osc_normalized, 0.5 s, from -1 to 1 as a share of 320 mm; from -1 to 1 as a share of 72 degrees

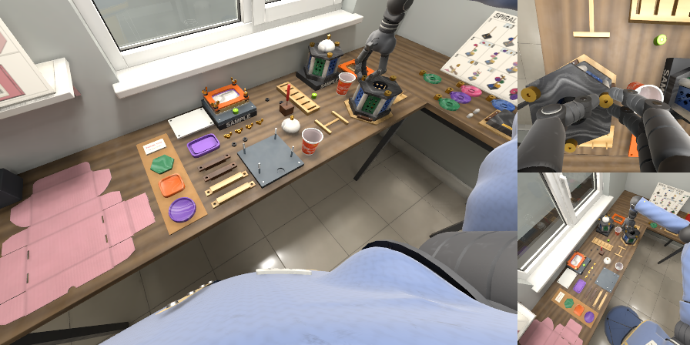R 870 -653 155, 0 -1 -100, 94 34 0, 13, tips 0 -18 176, 15 18 177, -15 16 177. Base. Camera 126 -22 649, 55 -10 -83, -19 -98 -1

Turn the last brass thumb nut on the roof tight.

[0.000, 0.006, -0.001, 0.002, -0.001, -0.717, 1.00, 0.000, 0.000, 0.000, 0.000, 0.000, 0.000, 0.000, 0.000, 0.000, 0.000, 0.000, 0.000]
